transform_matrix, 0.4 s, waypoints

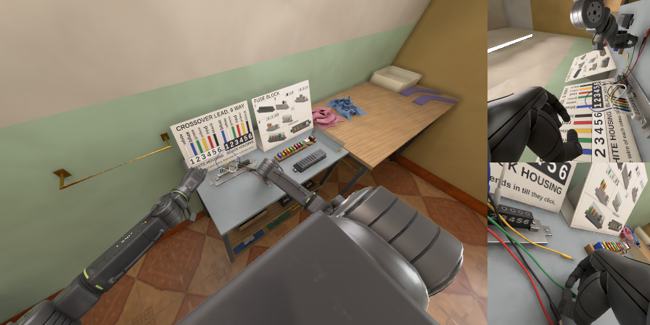R 456 -413 14, 0 0 -100, 58 -82 0, 0, tips 14 31 91, 16 46 92, 5 36 56, -8 34 50, -18 33 45. L 525 -107 173, 72 -29 -63, -9 86 -50, 6, tips 15 -26 90, 15 -53 92, 5 -37 62, -8 -34 56, -18 -33 49. Base. Head -34 50. Camera 117 -44 699, 53 -36 -77, -56 -83 0
right matrix: 0.818 0.576 0.000 0.456 0.576 -0.818 -0.002 -0.413 -0.001 0.002 -1.000 0.014; gripper: 0.000; thumb: 0.014 0.031 0.091; index: 0.016 0.046 0.092; middle: 0.005 0.036 0.056; ring: -0.008 0.034 0.050; little: -0.018 0.033 0.045
left matrix: -0.687 -0.090 0.721 0.525 -0.415 0.863 -0.288 -0.107 -0.596 -0.497 -0.631 0.173; gripper: 0.006; thumb: 0.015 -0.026 0.090; index: 0.015 -0.053 0.092; middle: 0.005 -0.037 0.062; ring: -0.008 -0.034 0.056; little: -0.018 -0.033 0.049
base: 0.000 0.000 0.000
head: -0.594 0.873

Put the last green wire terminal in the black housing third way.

right matrix: 0.818 0.576 0.000 0.456 0.576 -0.818 -0.001 -0.413 -0.001 0.001 -1.000 0.029; thumb: 0.016 0.043 0.084; index: 0.017 0.034 0.085; middle: 0.005 0.038 0.052; ring: -0.008 0.035 0.049; little: -0.018 0.034 0.044
left gripper: 0.007; thumb: 0.015 -0.026 0.091; little: -0.018 -0.034 0.049
head: -0.592 0.873
